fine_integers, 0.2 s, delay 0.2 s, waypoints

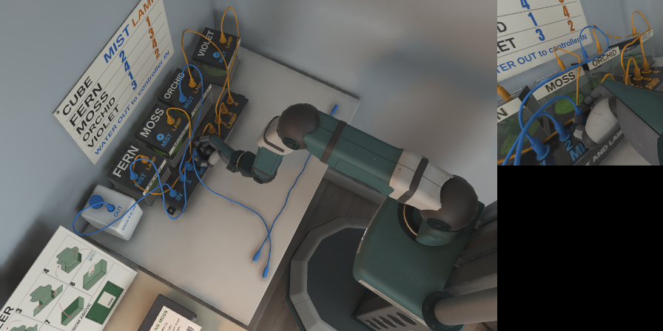R 685 101 50, 64 64 -43, 72 -69 5, 0, tips 19 35 106, 19 56 109, 7 45 62. Base. Camera 253 470 1361, 19 -31 -93, -83 -56 2
68480,10101,5003,-21637,-9645,-14041,36,1886,3486,10566,1904,5561,10859,675,4483,6225,0,0,0

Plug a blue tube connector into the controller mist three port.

68397,10156,3954,-21675,-9607,-13978,58,1967,5278,9589,2243,3777,9592,675,4485,6216,-3,1,5
